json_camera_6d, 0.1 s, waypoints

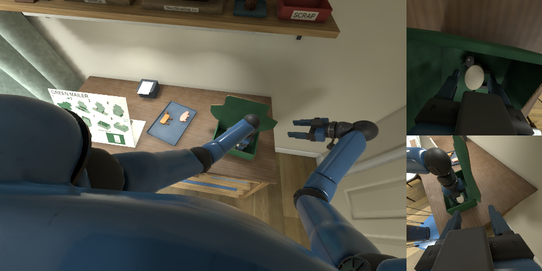R 420 -31 714, -64 -7 77, 55 -74 38, 64. L 222 48 904, -1 49 87, -31 83 -47, 66. Base. Camera 833, 0 -49 -87
{"right": {"position": [0.420, -0.031, 0.714], "rotation": [-0.545, -0.665, -0.511, 0.547, -0.744, 0.384], "gripper": 0.064}, "left": {"position": [0.222, 0.048, 0.904], "rotation": [0.950, 0.274, -0.149, -0.312, 0.826, -0.468], "gripper": 0.066}, "base": [0.000, 0.000, 0.000]}

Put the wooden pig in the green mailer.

{"right": {"position": [0.420, -0.031, 0.714], "rotation": [-0.541, -0.669, -0.510, 0.551, -0.740, 0.386], "gripper": 0.064}, "left": {"position": [0.219, 0.016, 0.849], "rotation": [0.950, 0.274, -0.149, -0.312, 0.827, -0.468], "gripper": 0.066}, "base": [0.000, 0.000, -0.001]}
